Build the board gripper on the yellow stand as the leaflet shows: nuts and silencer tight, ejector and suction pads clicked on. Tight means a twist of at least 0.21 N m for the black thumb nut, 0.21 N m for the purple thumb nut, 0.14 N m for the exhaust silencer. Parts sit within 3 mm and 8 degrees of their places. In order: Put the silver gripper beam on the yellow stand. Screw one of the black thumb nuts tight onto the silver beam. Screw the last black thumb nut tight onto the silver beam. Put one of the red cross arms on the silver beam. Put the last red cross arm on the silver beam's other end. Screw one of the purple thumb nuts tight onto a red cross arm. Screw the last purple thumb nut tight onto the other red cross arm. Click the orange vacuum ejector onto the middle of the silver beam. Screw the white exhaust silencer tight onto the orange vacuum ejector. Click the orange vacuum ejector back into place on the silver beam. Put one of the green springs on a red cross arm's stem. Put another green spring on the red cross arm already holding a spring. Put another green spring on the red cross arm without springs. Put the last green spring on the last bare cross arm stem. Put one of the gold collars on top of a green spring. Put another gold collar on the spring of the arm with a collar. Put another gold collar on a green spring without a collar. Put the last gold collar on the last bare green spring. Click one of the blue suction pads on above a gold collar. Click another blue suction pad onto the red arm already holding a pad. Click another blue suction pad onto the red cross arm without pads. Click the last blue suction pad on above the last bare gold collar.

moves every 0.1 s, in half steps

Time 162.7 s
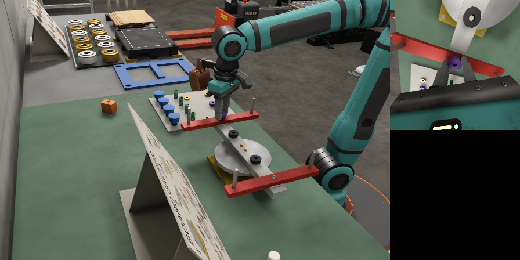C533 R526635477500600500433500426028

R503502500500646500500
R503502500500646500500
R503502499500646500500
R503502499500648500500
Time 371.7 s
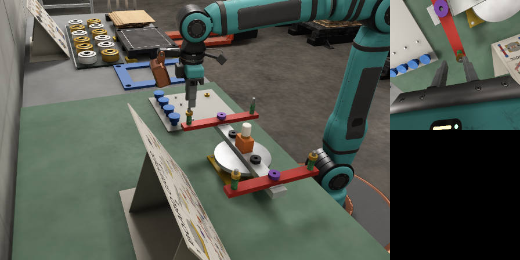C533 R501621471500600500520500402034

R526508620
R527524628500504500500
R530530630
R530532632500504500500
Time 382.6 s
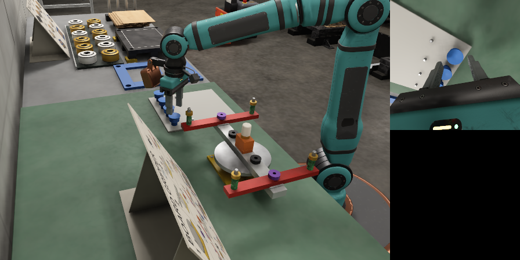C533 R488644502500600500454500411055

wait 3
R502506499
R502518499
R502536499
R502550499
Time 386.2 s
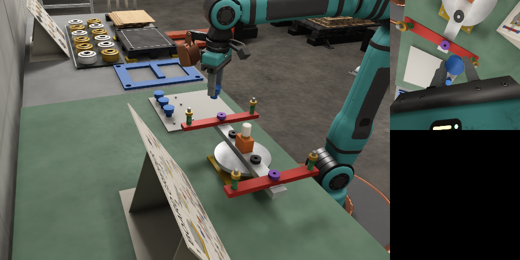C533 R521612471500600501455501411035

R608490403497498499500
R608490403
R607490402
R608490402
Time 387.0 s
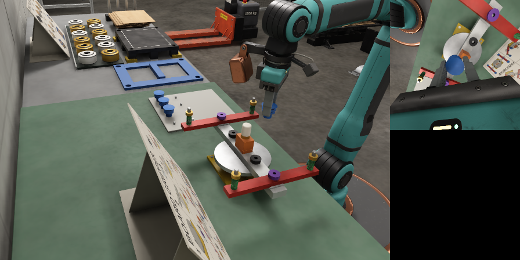C533 R554609440499600501456500410035

R608490402
R608490402499498498500
R605494406
R593514417
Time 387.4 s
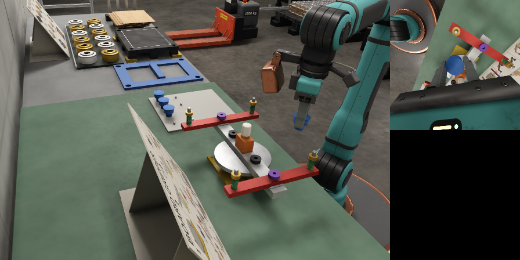C533 R571608424499600501456501410035

R576536432
R548548457
R526546476
R511530490
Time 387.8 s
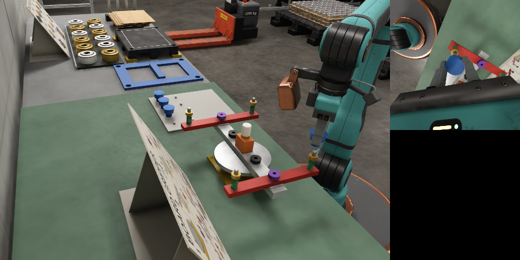C533 R579615417500600501456501410036

hold
hold
R501500502
hold
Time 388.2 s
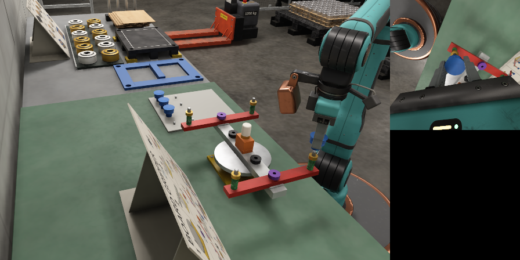C533 R579616417500600500456500410038

hold
hold
R503502501
R504508503
R504514503
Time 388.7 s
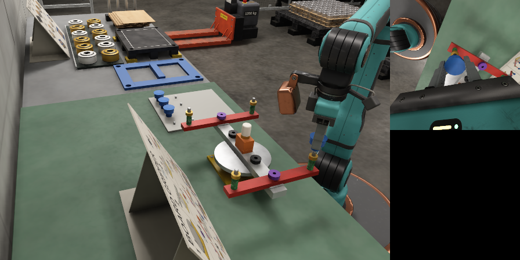C533 R579617417500600500456500410039

R502518504
R501518502
R501516502
R503510501
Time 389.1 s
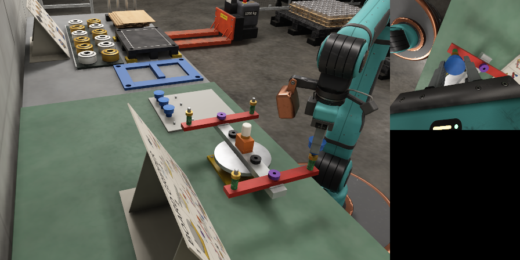C533 R579620417500600500456500410040

hold
hold
hold
R501504502
R501510502
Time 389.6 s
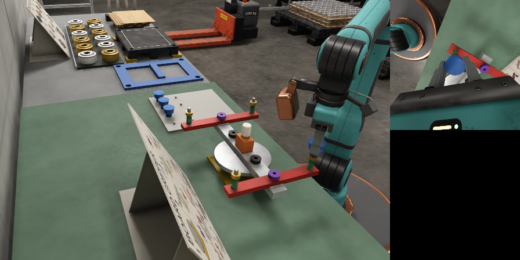C533 R579621417500600500456500410040

R501516502
R503518501
hold
R502516499500500500500
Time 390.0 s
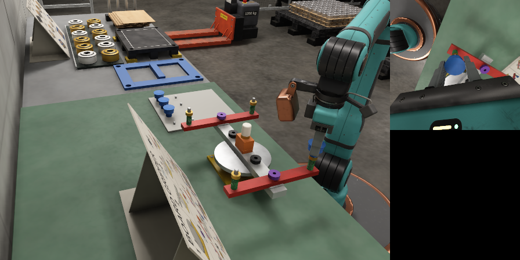C533 R579622417500600500456500410040

R501508502
R501502502
R501496502
R501492502
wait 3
R501492502500500500515
hold
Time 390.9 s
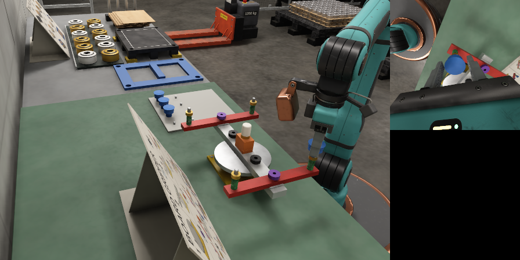C533 R579621418500600500456500410055

hold
hold
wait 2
R503486501
R501470502
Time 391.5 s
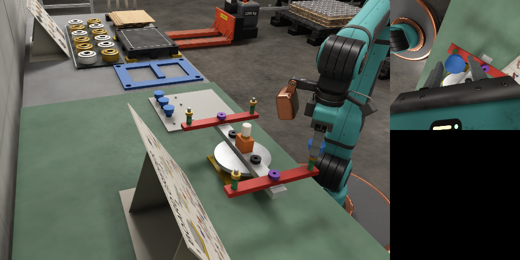C533 R579620417500600500456500410055

R494444510
R480426523
R456432548
R433454572
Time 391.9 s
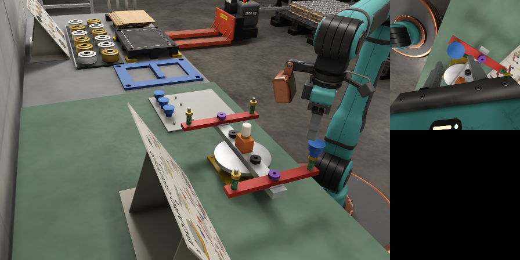C533 R575610422500600500456500410055

R416484589
R407506598
R404518600
R405522602501502502500
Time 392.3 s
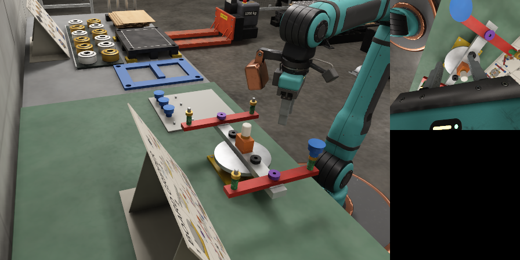C533 R560611437501600500456500410055

R405522601
R405522602
R403522603
R404524603
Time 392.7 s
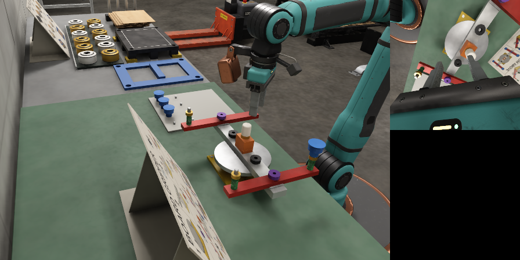C533 R544614453501600499456500410055

R404524603
R404524603
R404524603
R404524603
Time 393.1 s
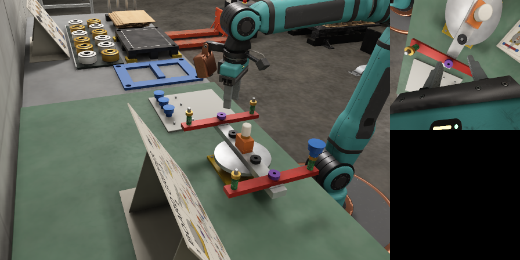C533 R529618469501600499456500410055

R403524601503502501500
R403524601
R403524602
R403524602
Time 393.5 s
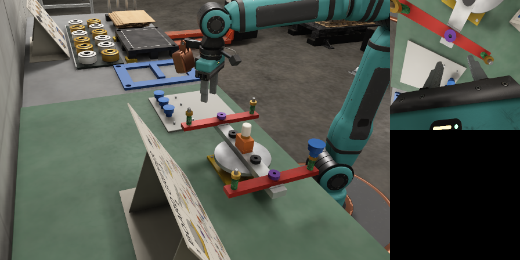C533 R513622485501600500455500411055

R404524602
R404526602
R404524602
R406526601501502502500
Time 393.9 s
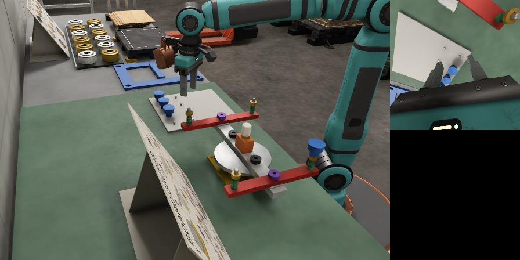C533 R498626501501600500455500411055

R407536596
R416552587
R435572567
R455584548
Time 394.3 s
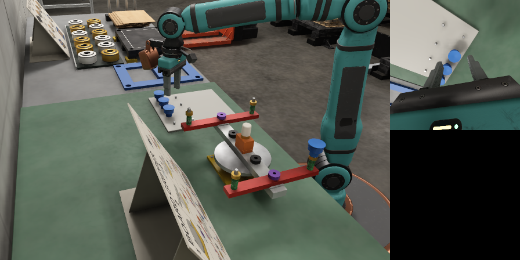C533 R485634514500600499454500411055

R475576526
R490558512
R497534504
hold
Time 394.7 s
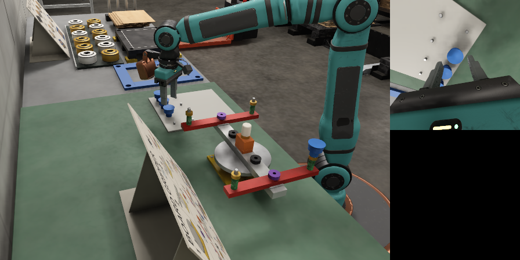C533 R483643516500600500454500411055

R502504499
hold
hold
hold
R504506498
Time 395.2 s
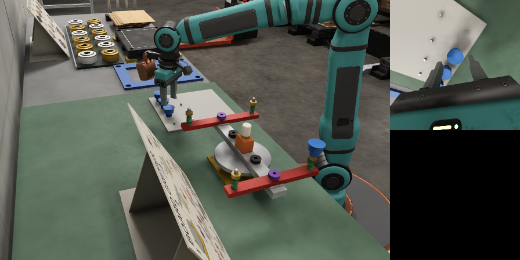C533 R482644516500600500454500411055

R504518498
R504538498
R502550499
R502550499
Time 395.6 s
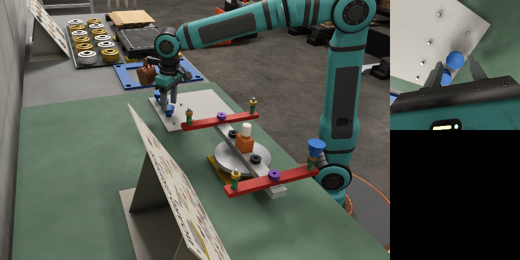C533 R483650516500600500454500411055

R502540499
R502524499
hold
hold
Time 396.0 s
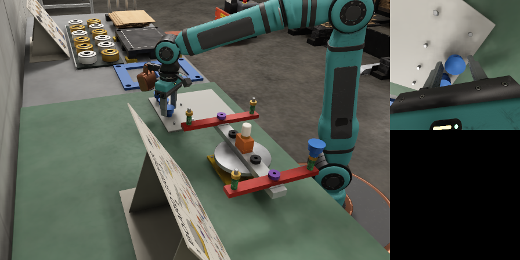C533 R483655516500600500454500411055

hold
R502498499500500500475
hold
hold
hold
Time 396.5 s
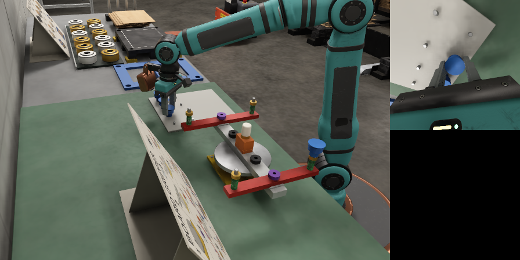C533 R483655516500600500454500411037

hold
hold
R504484498
R504468498
R502436499
